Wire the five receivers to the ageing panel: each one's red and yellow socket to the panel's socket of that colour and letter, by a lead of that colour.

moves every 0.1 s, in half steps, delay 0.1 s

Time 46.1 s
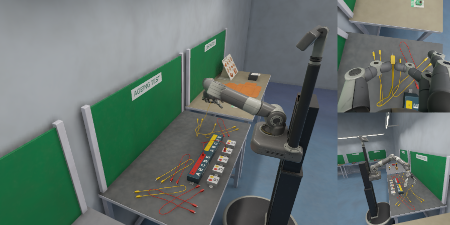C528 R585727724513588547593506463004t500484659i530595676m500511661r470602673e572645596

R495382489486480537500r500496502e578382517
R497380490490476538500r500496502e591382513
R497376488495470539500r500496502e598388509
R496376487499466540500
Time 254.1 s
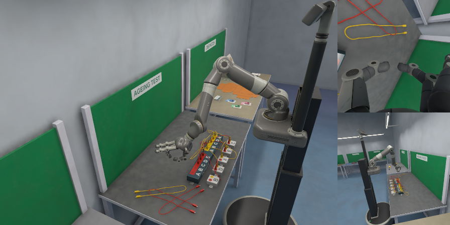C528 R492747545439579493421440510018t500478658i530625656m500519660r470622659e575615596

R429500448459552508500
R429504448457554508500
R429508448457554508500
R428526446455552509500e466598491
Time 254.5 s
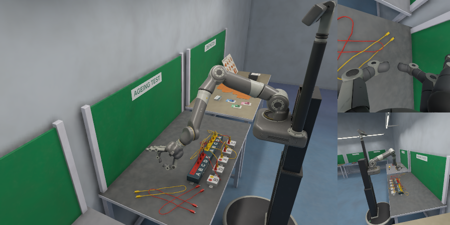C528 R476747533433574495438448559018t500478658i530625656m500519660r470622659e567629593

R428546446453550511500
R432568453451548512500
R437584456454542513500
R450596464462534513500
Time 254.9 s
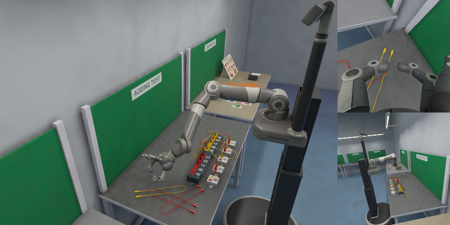C528 R461761522427568496469473591018t500478658i530625656m500519660r470622659e561656588

R465600471472524510500e500630465
R480592483483514507500e508604471
R492578494493506506500e509578474
R497554497497500505500
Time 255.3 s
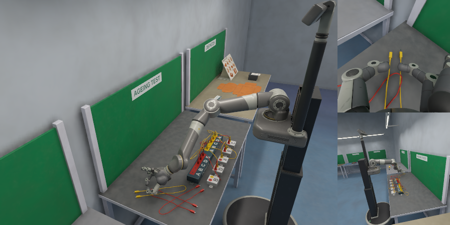C528 R455781518424565496483486598018t500478658i530625656m500519660r470622659e562679580

R500534500
R501514502
hold
hold
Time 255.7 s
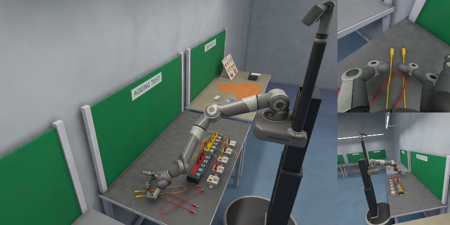C528 R455786518423564495483486597018t500478658i530625656m500519660r470622659e563683579

R495500497
R486500496
R474506495
R463512494
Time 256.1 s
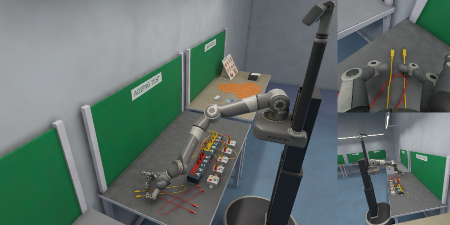C528 R452786517423564495482486597018t500478658i530625656m500519660r470622659e563684575

R462516492
R469520494502500501500
R479522498
R487520499
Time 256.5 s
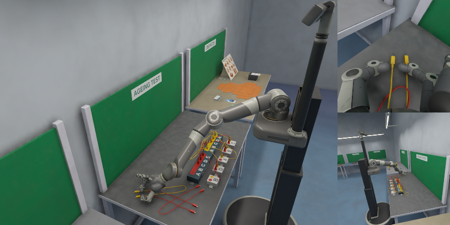C528 R445791516423564496482485597018t500478658i530625656m500519660r470622659e565690565

R494516500
R499510498
R500506500
hold
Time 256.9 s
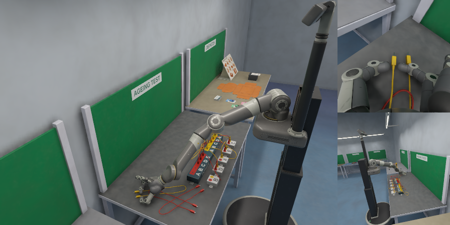C528 R444793516423564496482485597018t500478658i530625656m500519660r470622659e566693562

hold
Rt500504500m500496501r500502498
Rt500505500
Rm500495500
Rt500504500m500495500
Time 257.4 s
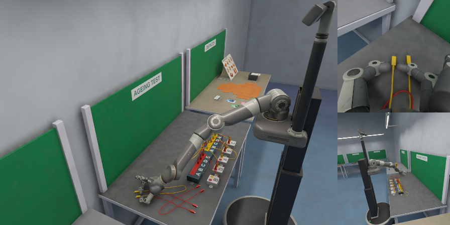C528 R444793516423564496482485597011t500482658i530625656m500516660r470622660e566693562

Rt500504500m500495500
Rm500495500
Rt500501498i500499501m500496497
Rt500501498i500496504m500495497r500501499
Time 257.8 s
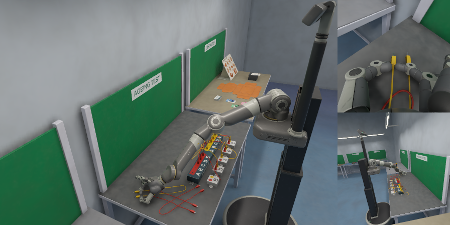C528 R444793516423564496482485597006t500484659i530625657m500513661r470621660e566693562

R500500500t500503498i500494505m500494497r500500499
Rt500504498i500494505m500494498r500499500
Rt500505498i500497503m500494497r500499500
R500498500i500495504m500493496
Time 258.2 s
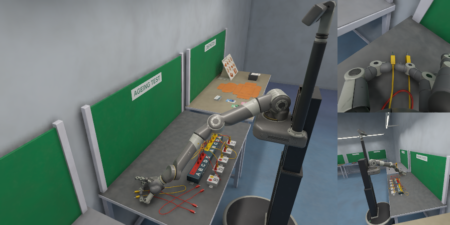C528 R444793516423564496482485597005t500484658i530619662m500512660r470618663e566693562

R500496500t500506497m500492496r500501499
R500488500i500497502r500501499
R500480500t500507496i500497502m500490495r500501499
R501472502i500497502
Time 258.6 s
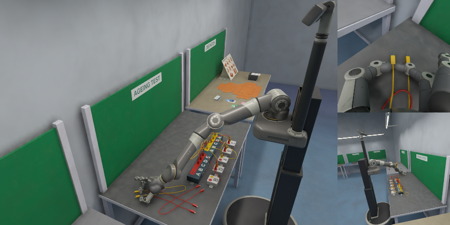C528 R444791516423564496482485597005t500484658i530615665m500512660r470614666e565690564

R500470500t500508496i500496503m500489494r500502498
R498478501i500495503m500488493
hold
Rt500509495i500497502m500486492r500504497
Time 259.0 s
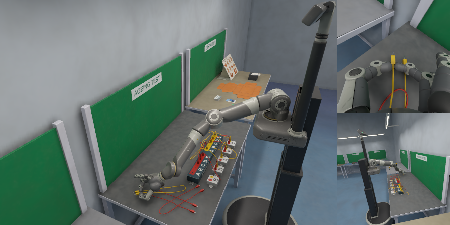C528 R444787516423564496482485597005t500484658i530610668m500512660r470611668e563687566

Ri500497502r500504497
R502498499t500510494i500497502m500485491
R502486499t500511494i500495503m500484491r500502498
R500468500t500511493i500495503m500483490r500501499
R501440502i500494503r500500499e491456534
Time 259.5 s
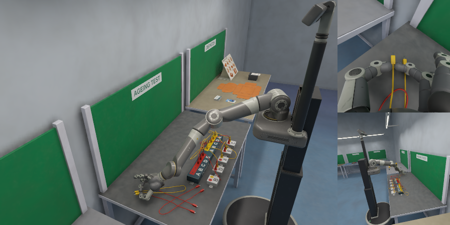C528 R444784516423564496482485597004t500484659i530606671m500512660r470610669e563684568

R502414501498498499500i500494503r500501499
R504388505497492497500i500494503r500501499
R508374506496486495500i500494503m500484490
R513370511493480491500t500510494m500484491r500503498
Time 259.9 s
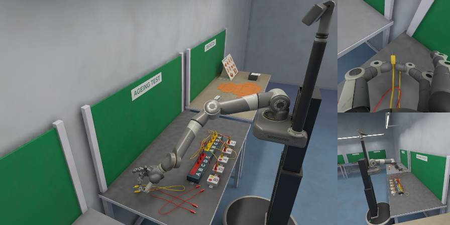C528 R445764516424564492478486597004t500484659i530599674m500512661r470604673e560665580

R518372512491476490500e512390571
R520368511492476494500
R522370510493478496500i500499500
R524370510495480497500m500485491e533388536
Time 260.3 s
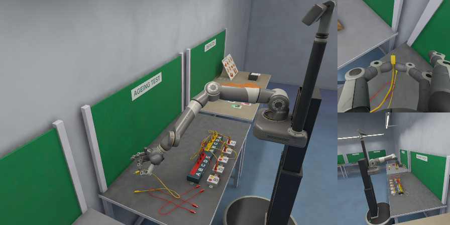C528 R449736518429566477463493592004t500484659i530596676m500512661r470604673e564641593

R524370510496482499500e539398535
R524370510494484502500e541412534
R522368510495486504500e544424537
R524370510495488506500e545436541
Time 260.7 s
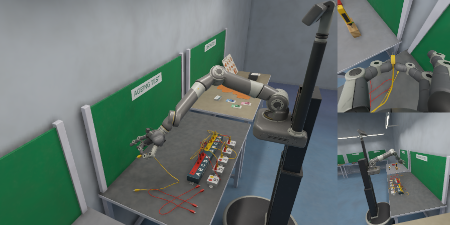C528 R454708520432565466452496587004t500484659i530595676m500512661r470604673e573621601

R523370508494490508500
R524372510492490509500
R524372510491492511500
R524372510489494513500
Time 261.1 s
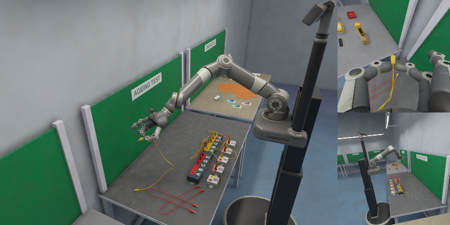C528 R459680522431559458446496584004t500484659i530595676m500512661r470604673e584609610

R525370507488496516500
R523372508486496517500
R523372508485496519500
R522374510483496521500
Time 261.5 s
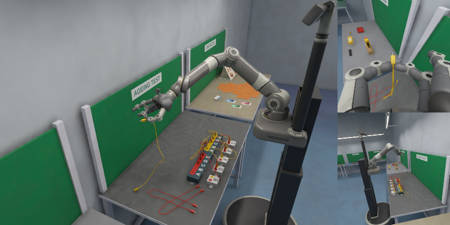C528 R465651523426546451444497583004t500484659i530595676m500512661r470604673e595600616

R524378510483496521500
R521398507485498519500
R516418506485498515500
R513428502487496514500e545448468
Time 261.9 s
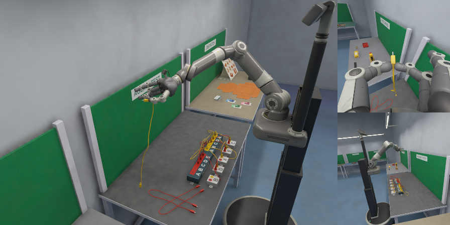C528 R469626525421529446443498582004t500484659i530595676m500512661r470604673e606592617

R510422507486498517500e554428441
R518410503485498519500e550442450
R512418507486498517500e536468473
R507448509491498511500e519484488
